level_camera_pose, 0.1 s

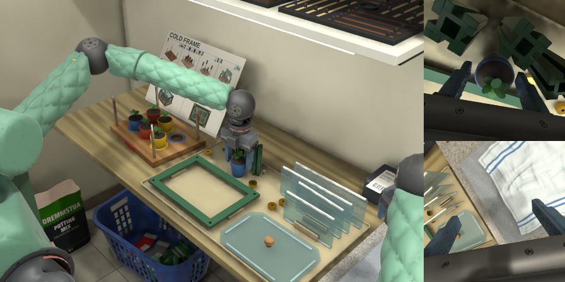R 379 673 675, 15 94 31, 39 23 -89, 110. L 82 866 1198, 0 100 0, 78 0 -62, 68. Base. Camera 920, 0 55 84, 100 0 0
R595668419515594531539523411110 L520717549500600500578500438068 B500500500

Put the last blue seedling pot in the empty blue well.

L520716550500600499578500438051
